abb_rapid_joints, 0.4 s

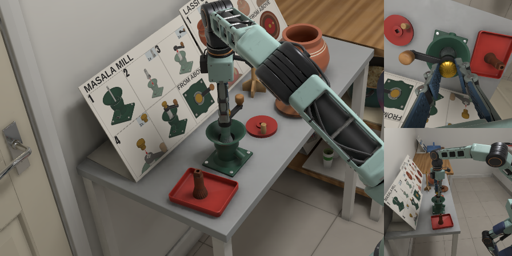R joints -20 48 -46 68 34 77 111, 630 -49 175, 0 0 -100, -71 70 0, 30. Torso joints 328. Camera -358 805 1202, 62 -46 -64, -65 -75 -9
MoveAbsJ [-19.9,47.8,-46.3,68.4,33.6,76.8,110.7], vmax, fine, tool0;
g_MoveTo 30.1;
Set_torso [328.2];

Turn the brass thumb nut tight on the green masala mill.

MoveAbsJ [-19.3,48.2,-46.0,67.4,33.7,77.8,110.8], vmax, fine, tool0;
g_MoveTo 41.3;
